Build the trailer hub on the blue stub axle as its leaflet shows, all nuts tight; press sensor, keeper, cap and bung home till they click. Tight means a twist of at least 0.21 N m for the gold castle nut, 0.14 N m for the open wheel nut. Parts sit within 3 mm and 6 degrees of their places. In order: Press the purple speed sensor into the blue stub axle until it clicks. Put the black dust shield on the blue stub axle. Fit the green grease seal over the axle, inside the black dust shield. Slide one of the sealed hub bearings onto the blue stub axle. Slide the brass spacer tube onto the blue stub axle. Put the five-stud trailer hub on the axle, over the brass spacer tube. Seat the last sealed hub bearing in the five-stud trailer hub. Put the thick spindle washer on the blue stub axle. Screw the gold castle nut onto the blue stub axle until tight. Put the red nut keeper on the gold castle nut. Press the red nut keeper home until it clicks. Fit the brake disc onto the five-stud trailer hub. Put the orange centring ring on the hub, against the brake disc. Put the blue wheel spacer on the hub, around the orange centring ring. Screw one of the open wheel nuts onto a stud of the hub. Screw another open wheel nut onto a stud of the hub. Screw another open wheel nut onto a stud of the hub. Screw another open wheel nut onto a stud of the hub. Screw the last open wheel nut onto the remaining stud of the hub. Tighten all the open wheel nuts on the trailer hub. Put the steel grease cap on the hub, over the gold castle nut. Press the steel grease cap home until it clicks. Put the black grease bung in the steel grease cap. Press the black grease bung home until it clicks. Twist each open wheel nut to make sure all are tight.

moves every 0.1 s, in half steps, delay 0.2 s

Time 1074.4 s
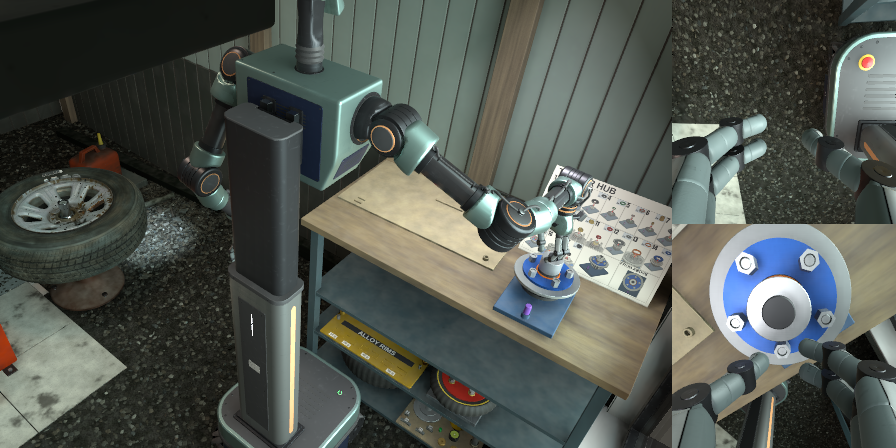C539 R665752540500600500540500408025t500479646i512520647m488520646e607688486 L437848617489599506574512433030t500524645i512477647m488477647e419726574

R520496500502430500500
R520496500500430500500
R520498500500430498500
R520498500500432498500
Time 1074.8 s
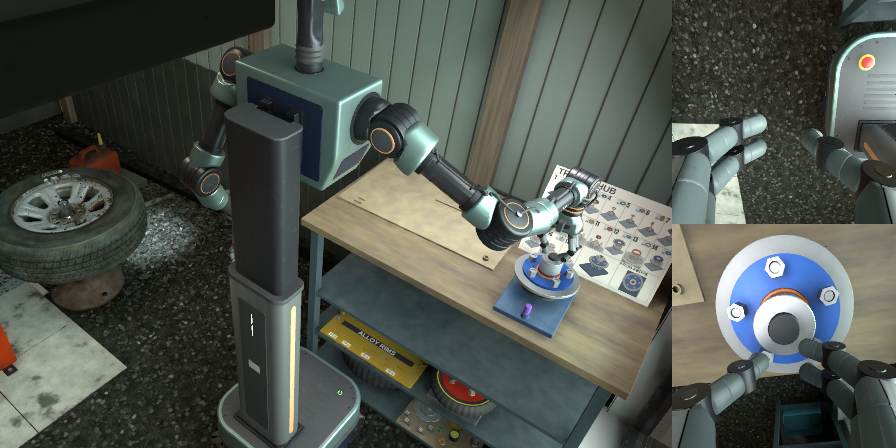C539 R670752540500600500579501439025t500479646i512520647m488520646e607692491 L437848617489599506574512433030t500524645i512477647m488477647e419725574

R520498500500430500500
R519498502500432500500
R520496500500432500500
R520496500500430500500
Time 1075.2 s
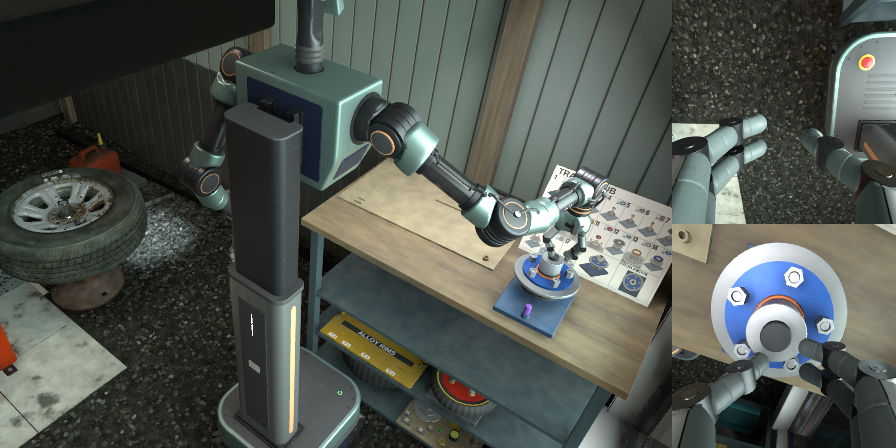C539 R675752540499600500599501484025t500479646i512520647m488520646e608694496 L437848617489599506574512433030t500524645i512477647m488477647e419725574

R520496500502430500500
R520498500502432498500
R520498500500432498500
R520498500500430498500
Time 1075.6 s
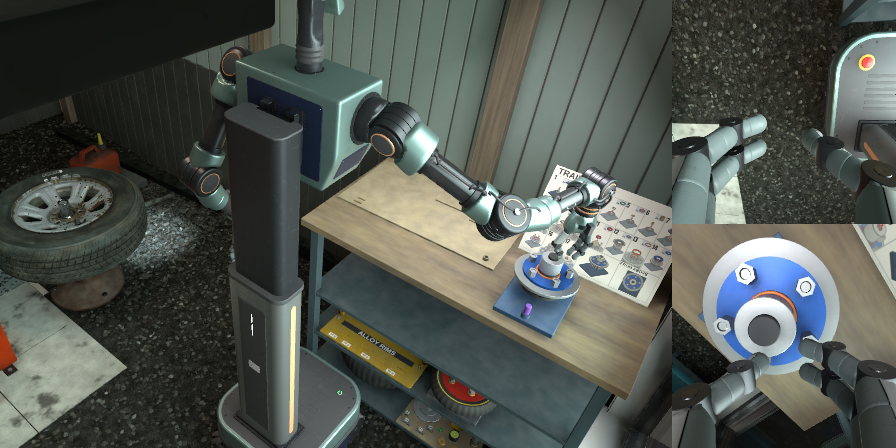C539 R680752540499600501594501533025t500479646i512520647m488520646e610695502 L437848617489599506574512433030t500524645i512477647m488477647e419725574

R516496501500432500500
R512500499500434500500
R515510501500442500500
R516524501500452498500
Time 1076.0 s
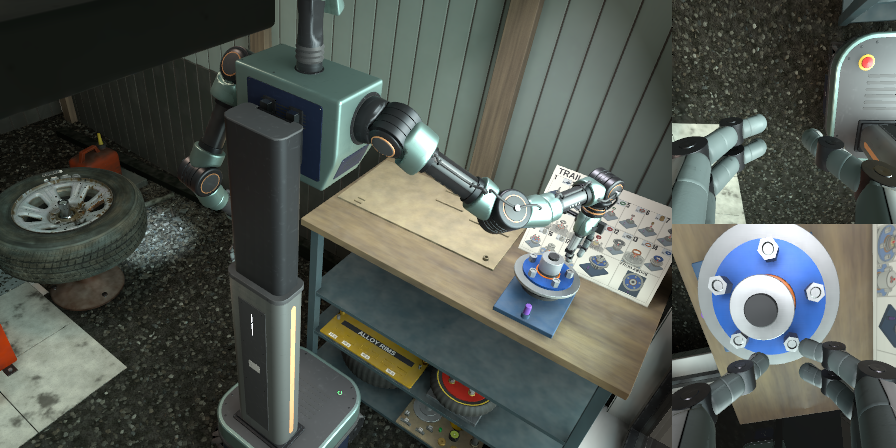C539 R684752540499600500567500574025t500479646i512520647m488520646e612695507 L437848617489599506574512433030t500524645i512477647m488477647e419726574

R510540500500472498500
R504548499
R498532500
R496510499
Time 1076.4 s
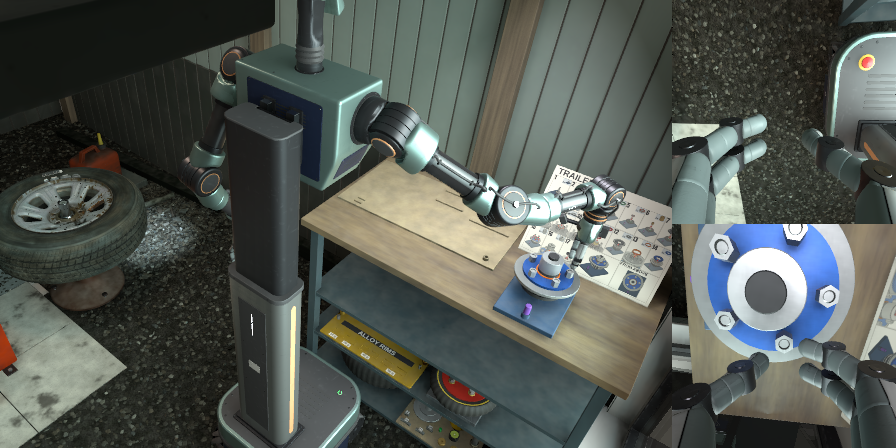C539 R687759540499600500544500590025t500479646i512520647m488520646e613695513 L437848617489599506574512433030t500524645i512477647m488477647e419725574

hold
R498496498
hold
hold
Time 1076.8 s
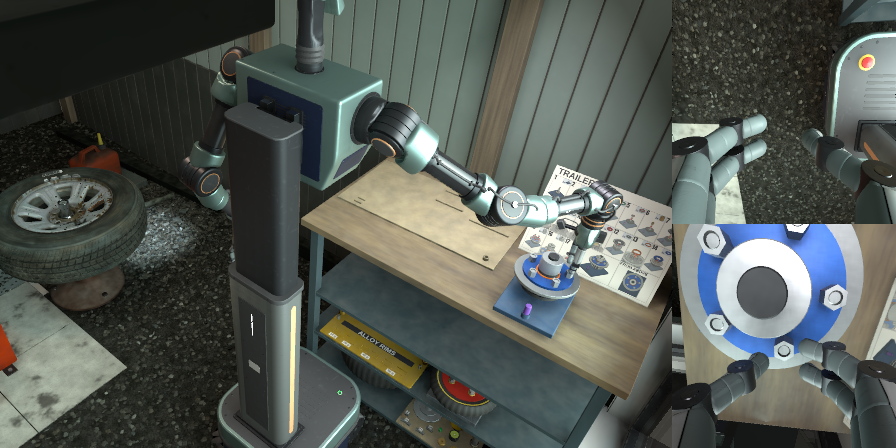C539 R687762540500600500544500590025t500479646i512520647m488520646e612696515 L437848617489599506574512433030t500524645i512477647m488477647e419725574

R497512497500496500500
R497528495500492500500
R497534497
R500526498
